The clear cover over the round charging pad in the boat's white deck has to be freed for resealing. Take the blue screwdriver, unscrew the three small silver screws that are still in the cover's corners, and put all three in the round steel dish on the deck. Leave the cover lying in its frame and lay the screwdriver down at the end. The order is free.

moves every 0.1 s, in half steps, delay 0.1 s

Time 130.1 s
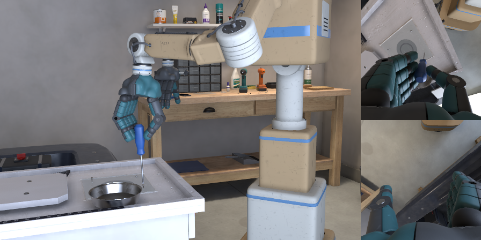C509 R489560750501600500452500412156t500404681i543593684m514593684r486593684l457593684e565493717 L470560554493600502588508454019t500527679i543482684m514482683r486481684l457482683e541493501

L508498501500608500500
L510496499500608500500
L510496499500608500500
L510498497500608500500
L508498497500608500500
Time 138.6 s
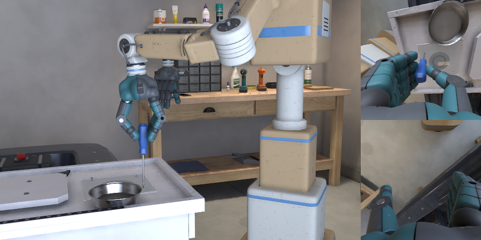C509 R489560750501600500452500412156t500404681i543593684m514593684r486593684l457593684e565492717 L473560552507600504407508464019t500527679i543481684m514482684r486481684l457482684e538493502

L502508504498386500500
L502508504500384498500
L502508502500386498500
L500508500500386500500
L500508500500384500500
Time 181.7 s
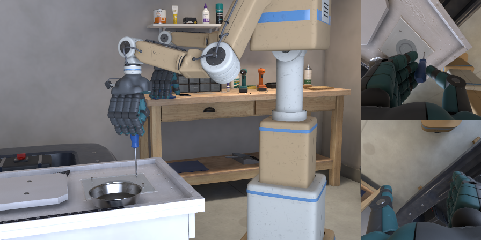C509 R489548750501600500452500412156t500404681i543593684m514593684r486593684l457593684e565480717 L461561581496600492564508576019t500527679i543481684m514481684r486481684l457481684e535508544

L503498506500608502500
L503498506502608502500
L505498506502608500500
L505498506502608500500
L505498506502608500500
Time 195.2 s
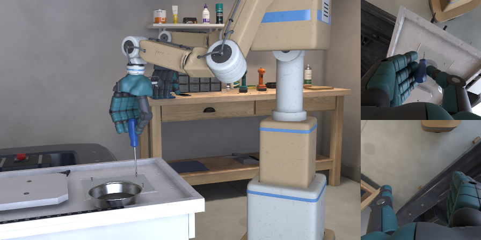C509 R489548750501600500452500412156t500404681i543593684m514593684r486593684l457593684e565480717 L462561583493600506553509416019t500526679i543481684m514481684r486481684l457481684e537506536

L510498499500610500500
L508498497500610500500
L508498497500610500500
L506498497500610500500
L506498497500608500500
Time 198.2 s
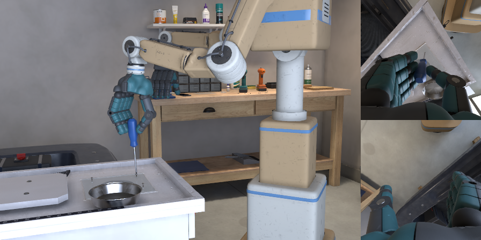C509 R489548750501600500452500412156t500404681i543593684m514593684r486593684l457593684e565480717 L461561583491600499598509483019t500526678i543481684m514481684r486481684l457481684e537508541

L503510494500384500500
L505510493500384500500
L508510495500386498500
L508510495500386498500
L508510495500384500500
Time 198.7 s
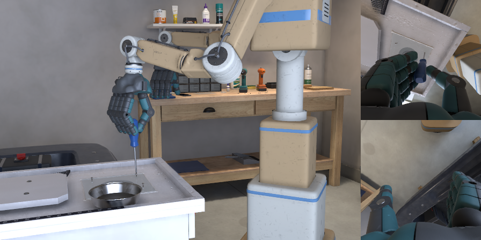C509 R489548750501600500452500412156t500404681i543593684m514593684r486593684l457593684e565480717 L461560581496600492564509577019t500526678i543481684m514481684r486481684l457481684e533508545

L510510495500384500500
L510510497500386500500
L510510497500386500500
L508510497500388500500
L508510497498404500500
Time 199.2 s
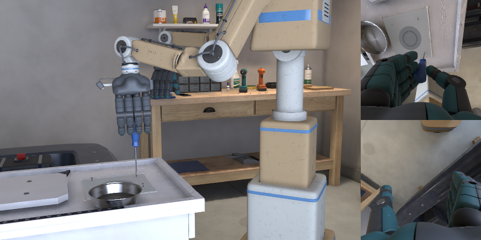C509 R489548750501600500452500412156t500404681i543593684m514593684r486593684l457593684e565480717 L463560581505600493466508594019t500526678i543481684m514481684r486481684l457481684e530506544

L506510499498426500500
L506510499500456500500
hold
hold
hold
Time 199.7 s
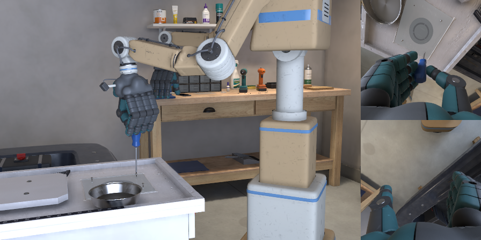C509 R489548750501600500452500412156t500404681i543593684m514593684r486593684l457593684e565480717 L463560581508600496430508571019t500526678i543481684m514481684r486481684l457481684e530506543

L504502498500518500500
L502498498500544500500
L500498498500574502500
L498496500500596502500
L500498502500606502500
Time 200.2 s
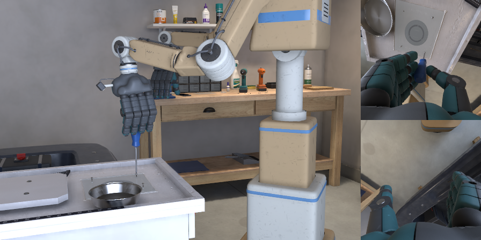C509 R489548750501600500452500412156t500404681i543593684m514593684r486593684l457593684e565480717 L463560580505600493467508594019t500526678i543481684m514481684r486481684l457481684e531507544

L498498502500608502500
L498498504500608502500
L498498504500608500500
L500498504502608500500
L501498506502608502500
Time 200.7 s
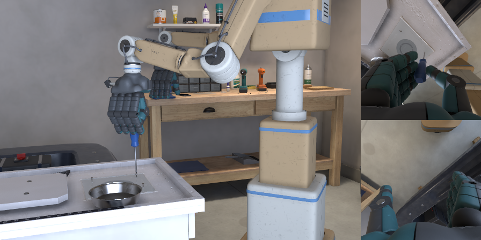C509 R489548750501600500452500412156t500404681i543593684m514593684r486593684l457593684e565480717 L461560581497600492564508576019t500526678i543481684m514481684r486481684l457481684e534508543

L503498506502608502500
L503498506502608500500
L505498506500610500500
L505498506500610500500
L506498503502608500500
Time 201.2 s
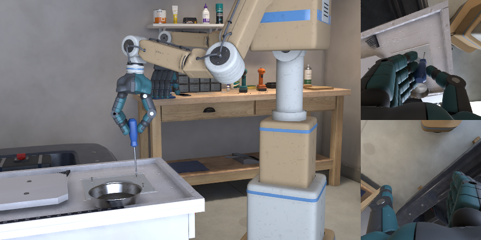C509 R489548750501600500452500412156t500404681i543593684m514593684r486593684l457593684e565480717 L461560582491600499598508482019t500526679i543481684m514481684r486481684l457481684e537508540

L506498503502608500500
L508498501502608500500
L508498501502608500500
L508498499500608500500
L508498499500608500500
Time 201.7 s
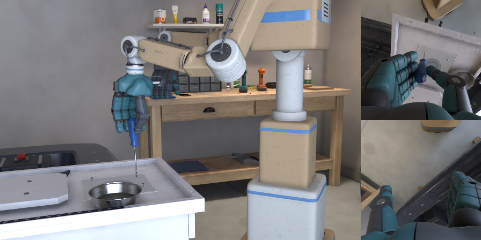C509 R489548750501600500452500412156t500404681i543593684m514593684r486593684l457593684e565480717 L463560583495600507534509406019t500526679i543481684m514481684r486481684l457481684e536506535

L508498497500608500500
L508498497500610500500
L508498497500610500500
L506498495500610500500
L506498495500610500500
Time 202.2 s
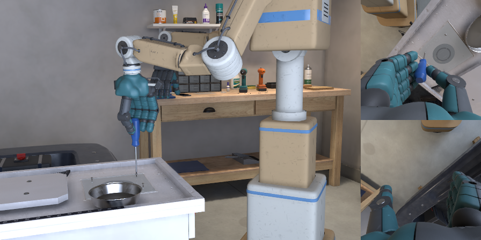C509 R489548750501600500452500412156t500404681i543593684m514593684r486593684l457593684e565480717 L464560583503600508436508424019t500526679i543481684m514481684r486481684l457481684e533505536

L504498496500608500500
L504498496500608500500
L502498496500606500500
L502498496500590500500
L502498498500564500500
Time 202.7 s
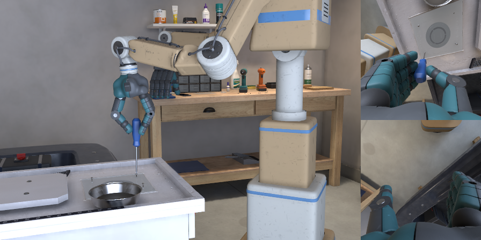C509 R489548750501600500452500412156t500404681i543593684m514593684r486593684l457593684e565480717 L464560581509600502401508514019t500526679i543481684m514481684r486481684l457481684e530505540

L502504500498514500500
L504510502498466500500
L506510503498426500500
L506510501498400500500
L504510502498390500500
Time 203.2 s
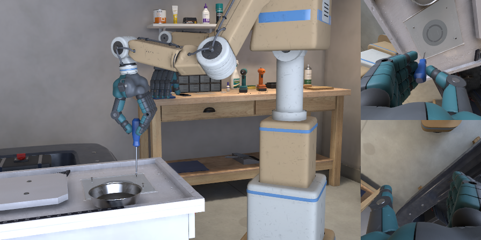C509 R490548750501600500452500412156t500404681i543593684m514593684r486593684l457593684e565480717 L464560582508600502400508505019t500526678i543481684m514481684r486481684l457481684e531505540

L502510502500386498500
L502510500500386498500
L502510500498386498500
L502510500498386498500
L502510500500384498500
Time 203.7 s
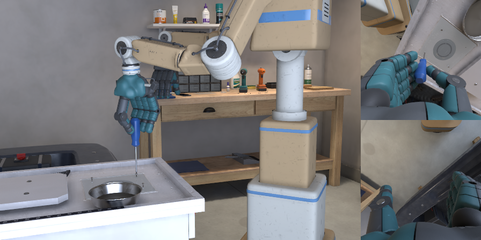C509 R489548750501600500452500412156t500404681i543593684m514593684r486593684l457593684e565480717 L463560583501600509453508412019t500526678i543481684m514481684r486481684l457481684e534505536

L500510498500384498500
L500510498500386498500
L502510498500386498500
L502510496500384498500
L502510496500384498500
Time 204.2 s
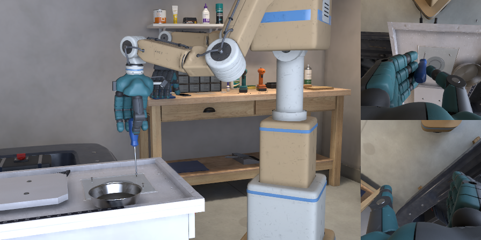C509 R489548750501600500452500412156t500404681i543593684m514593684r486593684l457593684e565480717 L462560584493600506553509416019t500526678i543481684m514481684r486481684l457481684e537507537

L502510496500386498500
L501510494500386498500
L501510494500384498500
L503510494500384498500
L505510493500386498500
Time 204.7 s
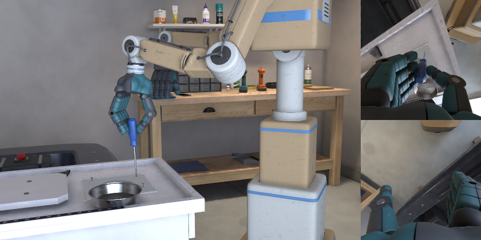C509 R489548750501600500452500412156t500404681i543593684m514593684r486593684l457593684e565480717 L461560582491600497600509504019t500526678i543481684m514481684r486481684l457481684e536508542

L507510493500384498500
L507510493500384500500
L508510495500386500500
L510510495500386500500
L510510495500386498500
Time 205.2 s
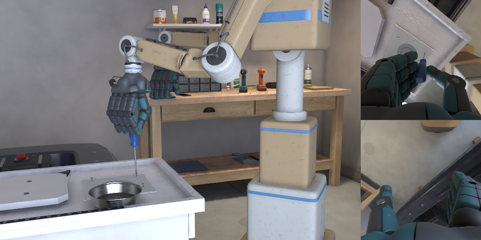C509 R489548750501600500452500412156t500404681i543593684m514593684r486593684l457593684e565480717 L461560581498600491546509588019t500526678i543481684m514481684r486481684l457481684e533508545

L508510497500384498500
L508510497500384500500
L510510497500388500500
L510510497500404500500
L508510497500426500500
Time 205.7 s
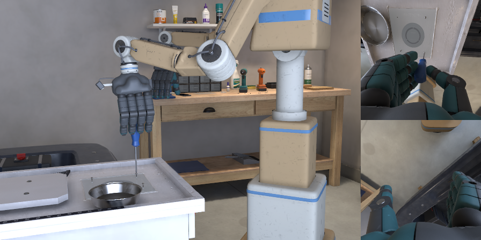C509 R489548750501600500452500412156t500404681i543593684m514593684r486593684l457593684e565480717 L463560581506600494449508586019t500526678i543481684m514481684r486481684l457481684e530506543

L506510499500458500500
L504510498498482500500
hold
hold
L504504498500518500500
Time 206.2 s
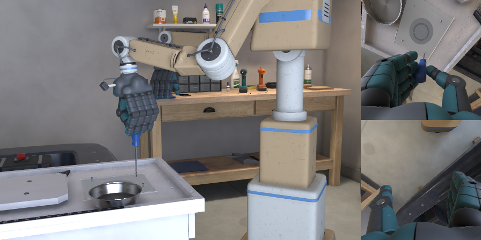C509 R489548750501600500452500412156t500404681i543593684m514593684r486593684l457593684e565480717 L463560581508600496430508571019t500526678i543481684m514481684r486481684l457481684e530506543

L502498498500546500500
L500498498500574500500
L500498500500594502500
L500498500502604502500
L500498502502608502500
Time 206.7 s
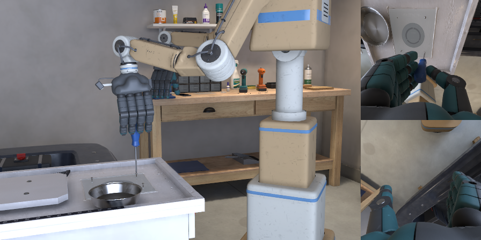C509 R489548750501600500452500412156t500404681i543593684m514593684r486593684l457593684e565480716 L462560580504600492486508599019t500526678i543481684m514481684r486481684l457481684e532507544

L498498502500610502500
L498498504500608502500
L499498506500608500500
L501498506500608500500
L503498506502608500500
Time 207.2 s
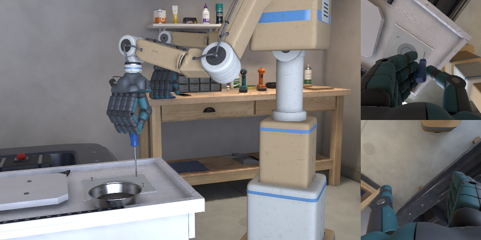C509 R489548750501600500452500412156t500404681i543593684m514593684r486593684l457593684e565480717 L461560581495600493579508561019t500526678i543481684m514481684r486481684l457481684e535508543

L505498506502608502500
L505498506502610502500
L504498504500610500500
L506498503500608500500
L506498503502608500500
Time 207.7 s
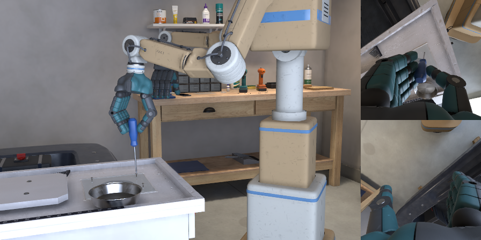C509 R489548750501600500452500412156t500404681i543593684m514593684r486593684l457593684e565480717 L461560583491600501592509462019t500526679i543481684m514481684r486481684l457481684e537508538

L508498503502608500500
L508498501500608500500
L508498499500608500500
L508498499500608500500
L508498497500610500500
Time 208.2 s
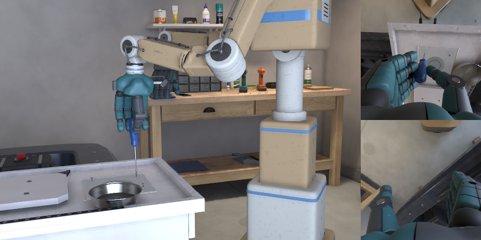C509 R489548750501600500452500412156t500404681i543593684m514593684r486593684l457593684e565480717 L463560583496600508514509401019t500526679i543481684m514481684r486481684l457481684e536506535

L508498497500610498500
L506498497500608500500
L506498497500608500500
L506498495500610500500
L504498496500610500500
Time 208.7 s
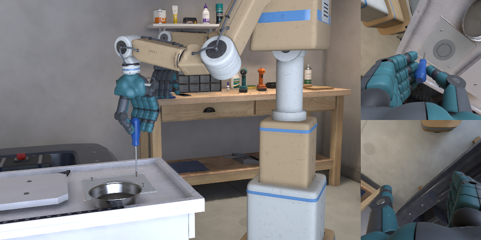C509 R489548750501600500452500412156t500404681i543593684m514593684r486593684l457593684e565480717 L464560582505600507422508439019t500526679i543481684m514481684r486481684l457481684e532504537

L502498496500608500500
L502498496500606500500
L502498496500590500500
L502498498500564500500
L504504500498516502500
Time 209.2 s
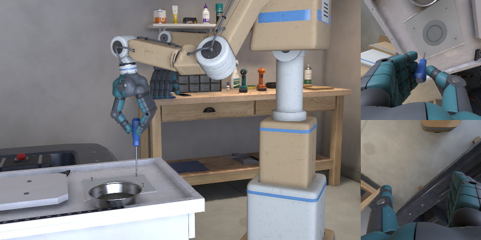C509 R489548750501600500452500412156t500404681i543593684m514593684r486593684l457593684e565480717 L464560581509600501404509527019t500526679i543481684m514481684r486481684l457481684e530505540

L504510502498466500500
L506510503498424500500
L504510502498398500500
L502510502498390498500
L502510502500388498500
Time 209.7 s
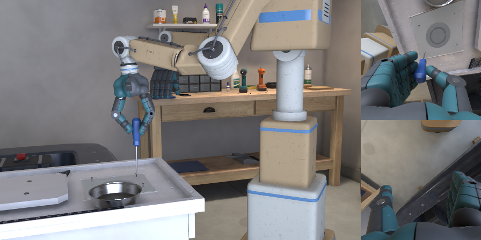C509 R489548750501600500452500412156t500404681i543593684m514593684r486593684l457593684e565480717 L464560582507600505404508474019t500526678i543481684m514481684r486481684l457481684e531504538

L504510500498386498500
L504510500498386498500
L502510500500386498500
L500510500500386498500
L500510500498386498500
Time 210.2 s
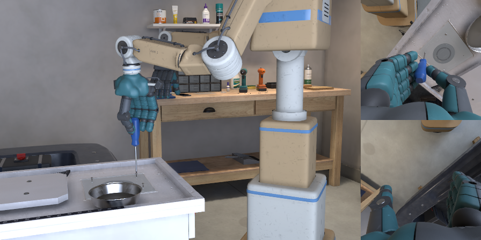C509 R489548750501600500452500412156t500404681i543593684m514593684r486593684l457593684e565480717 L463560583500600509473509404019t500526678i543481684m514481684r486481684l457481684e535505535

L500510500498384498500
L502510498500384498500
L502510496500384498500
L501510494500386498500
L501510494500386498500
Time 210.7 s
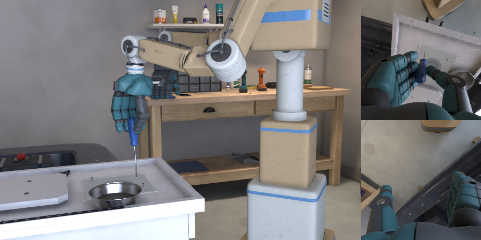C509 R489548750501600500452500412156t500404681i543593684m514593684r486593684l457593684e565480717 L462560583492600504570509429019t500526678i543481684m514481684r486481684l457481684e537507538

L501510494500386498500
L504510496500386498500
L504510496500384498500
L503510494500384500500
L507510493500386498500
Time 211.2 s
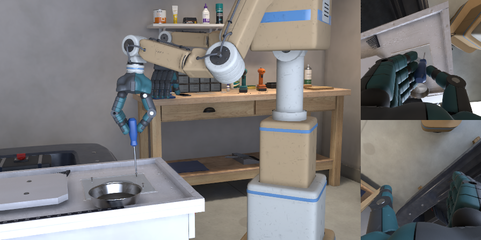C509 R489548750501600500452500412156t500404681i543593684m514593684r486593684l457593684e565480717 L461560582492600496596509525019t500526678i543481684m514481684r486481684l457481684e536508542

L507510493500386498500
L508510495500384500500
L508510495500384500500
L510510495500386498500
L510510497500386500500
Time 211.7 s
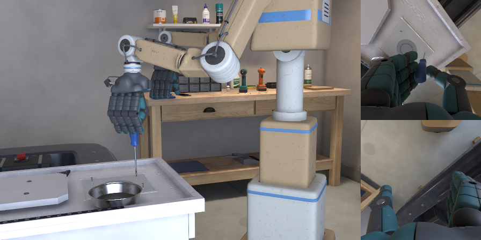C509 R489548750501600500452500412156t500404681i543593684m514593684r486593684l457593684e565480717 L462560581499600491537509593019t500526678i543481684m514481684r486481684l457481684e533508544

L510510497500386500500
L510510497500388500500
L508510497500404500500
L506510499500426500500
L506510499500456500500
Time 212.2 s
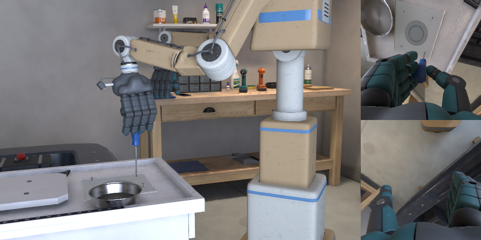C509 R489548750501600500452500412156t500404681i543593684m514593684r486593684l457593684e565480717 L463560581507600495438508578019t500526678i543481684m514481684r486481684l457481684e530506543

hold
L504510498
hold
L504508498498498500500
L502504498498518500500
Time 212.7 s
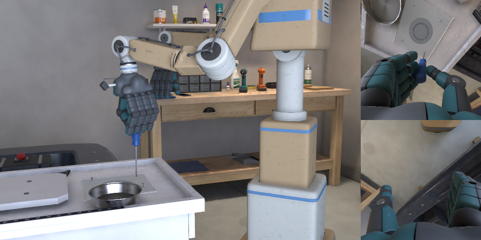C509 R489548750501600500452500412156t500404681i543593684m514593684r486593684l457593684e565480717 L463560581507600496431508572019t500526678i543481684m514481684r486481684l457481684e530506543

L502498498500542500500
L500496498500572500500
L500498498500594502500
L500498502502604502500
L500498502500608502500
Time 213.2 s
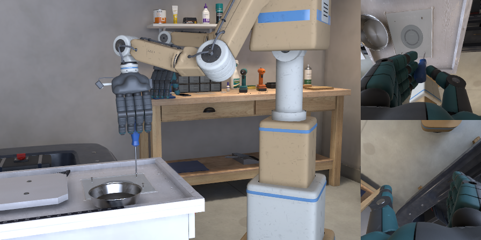C509 R489548750501600500452500412156t500404681i543593684m514593684r486593684l457593684e565480717 L462560580503600492496508600019t500526678i543481684m514481684r486481684l457481684e531507544

L498498504500610502500
L498498504500610500500
L498498504500608500500
L501498506502608502500
L503498506502608502500
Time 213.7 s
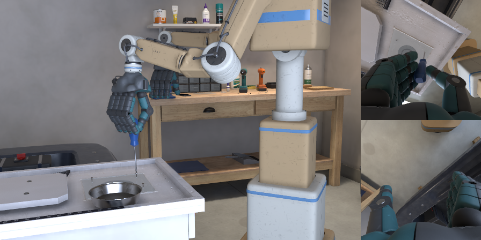C509 R489548750501600500452500412156t500404681i543593684m514593684r486593684l457593684e565480717 L461560581494600494585508553019t500526678i543481684m514481684r486481684l457481684e535508543

L505498506502608500500
L505498506500608500500
L505498506500610500500
L506498503502608500500
L506498503502608500500
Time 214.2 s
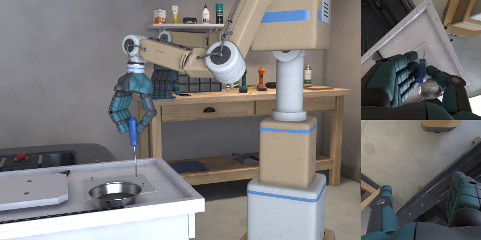C509 R489548750501600500452500412156t500404681i543593684m514593684r486593684l457593684e565480717 L462560583491600502588509453019t500526679i543481684m514481684r486481684l457481684e537507538

L508498501502608500500
L508498501500608500500
L508498501500608500500
L508498499500610500500
L508498497502610500500
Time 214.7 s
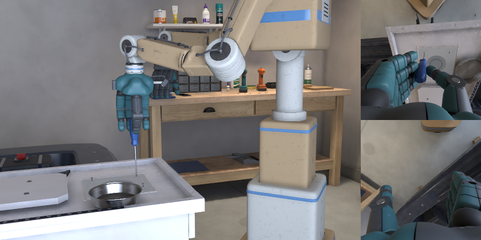C509 R489548750501600500452500412156t500404681i543593684m514593684r486593684l457593684e565480717 L463560583497600508503508400019t500526679i543481684m514481684r486481684l457481684e536505535

L508498497500608500500
L506498495500608500500
L506498497500608500500
L504498496500610500500
L504498496500610500500
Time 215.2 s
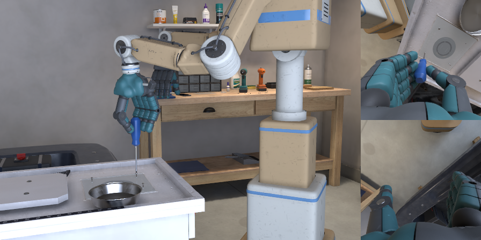C509 R489548750501600500452500412156t500404681i543593684m514593684r486593684l457593684e565480717 L464560582506600507415509447019t500526679i543481684m514481684r486481684l457481684e532504536

L504498496500608500500
L504498496500606500500
L502498498500592500500
L502498498498566502500
L502504500498516502500
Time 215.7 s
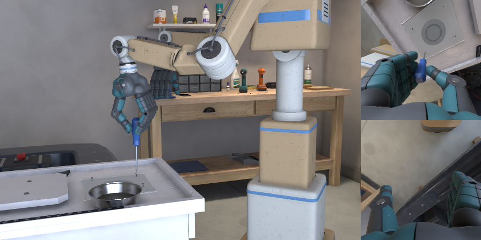C509 R489548750501600500452500412156t500404681i543593684m514593684r486593684l457593684e565480717 L464560581509600500405508532019t500526679i543481684m514481684r486481684l457481684e530505540

L504510502498464500500
L504510502500424498500
L504510502500400498500
L504510502498390498500
L502510502498388500500
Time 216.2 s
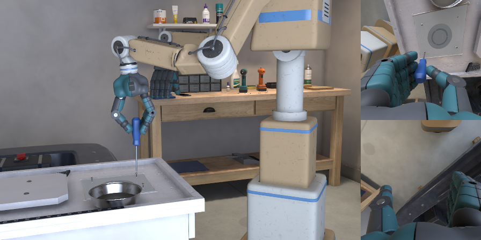C509 R489548750501600500452500412156t500404681i543593684m514593684r486593684l457593684e565480717 L464560582507600506407508465019t500526678i543481684m514481684r486481684l457481684e531504538

L504510502498386498500
L504510502498386498500
L502510500498386498500
L500510500500384498500
L500510498500384498500
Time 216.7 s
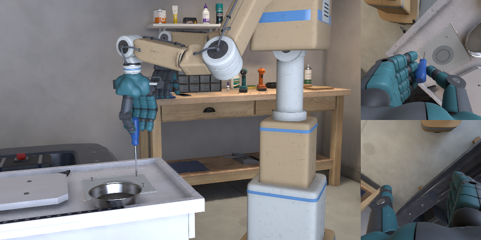C509 R489548750501600500452500412156t500404681i543593684m514593684r486593684l457593684e565480717 L463560584498600509483509402019t500526678i543481684m514481684r486481684l457481684e535505535

L500510498500386498500
L502510498500386498500
L502510496498384498500
L502510496500384498500
L502510496500384498500
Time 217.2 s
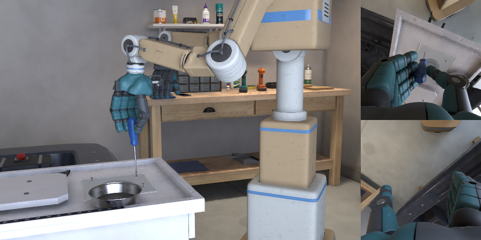C509 R489548750501600500452500412156t500404681i543593684m514593684r486593684l457593684e565480717 L462560583491600504577509436019t500526678i543481684m514481684r486481684l457481684e537507537

L501510494500386498500
L501510494500386498500
L503510494500384498500
L505510493500384500500
L507510493500386500500
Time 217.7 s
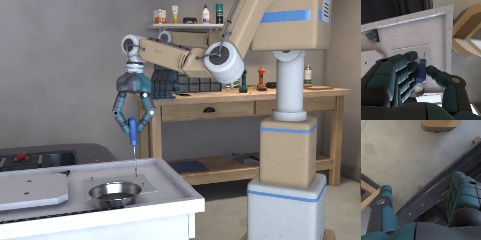C509 R489548750501600500452500412156t500404681i543593684m514593684r486593684l457593684e565480717 L461560582492600495593509535019t500526678i543481684m514481684r486481684l457481684e536508542

L508510495500386498500
L508510495500384498500
L508510495500384500500
L508510495500386500500
L510510497500386500500
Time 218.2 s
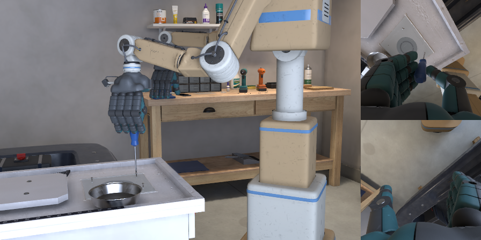C509 R489548750501600500452500412156t500404681i543593684m514593684r486593684l457593684e565480717 L462559581501600491517509598019t500526678i543481684m514481684r486481684l457481684e532507544

L510510497500384500500
L510510497500388500500
L508510497500404500500
L506510499500426500500
L506510499500456500500
